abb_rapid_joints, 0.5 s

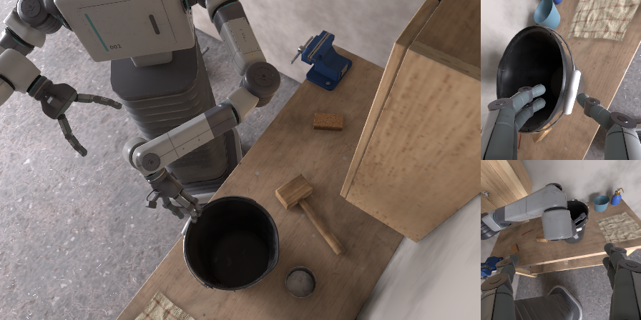R joints 62 49 -35 122 -95 77 -66, 436 -70 504, 43 64 -64, 69 -69 -23, 126, tips 0 -75 146, 12 74 147, -12 74 147. L joints 74 22 -72 86 -146 100 -64, 624 102 272, 52 34 -78, -30 -79 -54, 48, tips 0 33 146, 12 -32 147, -12 -32 147. Torso joints 432. Camera 1000 324 1381, -43 -4 -90, 11 99 -10
T_ROB_R: MoveAbsJ [62.4,49.4,-35.0,122.0,-95.1,77.2,-66.0], vmax, fine, tool0;
T_ROB_R: g_MoveTo 126.1;
T_ROB_R: Set_thumb [0.0,-74.9,145.6];
T_ROB_R: Set_index [11.5,73.6,146.7];
T_ROB_R: Set_middle [-11.5,73.6,146.7];
T_ROB_L: MoveAbsJ [73.7,22.1,-71.7,85.9,-145.6,99.8,-64.5], vmax, fine, tool0;
T_ROB_L: g_MoveTo 47.7;
T_ROB_L: Set_thumb [0.0,33.1,145.5];
T_ROB_L: Set_index [11.5,-31.7,146.9];
T_ROB_L: Set_middle [-11.5,-31.7,146.9];
Set_torso [432.3];

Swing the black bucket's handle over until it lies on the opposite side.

T_ROB_R: MoveAbsJ [62.6,49.3,-34.9,122.0,-95.1,77.4,-65.9], vmax, fine, tool0;
T_ROB_L: MoveAbsJ [74.4,22.4,-77.5,81.5,-143.9,92.9,-62.7], vmax, fine, tool0;
T_ROB_L: g_MoveTo 47.6;
T_ROB_L: Set_thumb [0.0,32.7,145.4];
T_ROB_L: Set_index [11.5,-31.6,147.0];
T_ROB_L: Set_middle [-11.5,-31.6,147.0];
Set_torso [431.3];
